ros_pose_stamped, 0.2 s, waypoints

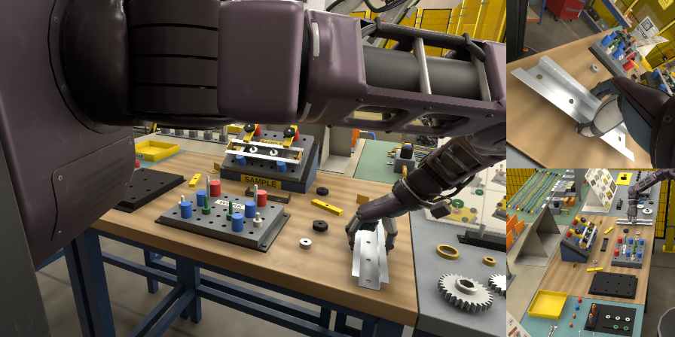R 373 -416 13, -1 0 -100, 19 98 0, 44, tips 13 9 104, 20 68 105, 6 63 105, -8 34 54, -18 33 49. Base. Camera -182 -252 366, 93 13 -34, 14 -99 2
pose: {position: {x: 0.3728, y: -0.4157, z: 0.0127}, orientation: {x: -0.097, y: -0.995, z: -0.001, w: 0.004}}
gripper: {position: 0.0437}
thumb: {thumb_x: 0.0131, thumb_y: 0.0093, thumb_z: 0.1042}
index: {index_x: 0.0199, index_y: 0.0682, index_z: 0.1052}
middle: {middle_x: 0.0055, middle_y: 0.0629, middle_z: 0.1050}
ring: {ring_x: -0.0080, ring_y: 0.0341, ring_z: 0.0545}
little: {little_x: -0.0182, little_y: 0.0330, little_z: 0.0488}
base: {forward: 0.0000, left: 0.0000, turn_left: 0.000}

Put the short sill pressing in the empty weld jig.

pose: {position: {x: 0.3731, y: -0.4151, z: 0.0165}, orientation: {x: -0.097, y: -0.995, z: -0.001, w: 0.004}}
gripper: {position: 0.0227}
thumb: {thumb_x: 0.0151, thumb_y: 0.0392, thumb_z: 0.0978}
index: {index_x: 0.0189, index_y: 0.0527, index_z: 0.1027}
middle: {middle_x: 0.0044, middle_y: 0.0477, middle_z: 0.0994}
ring: {ring_x: -0.0080, ring_y: 0.0341, ring_z: 0.0521}
little: {little_x: -0.0171, little_y: 0.0329, little_z: 0.0469}
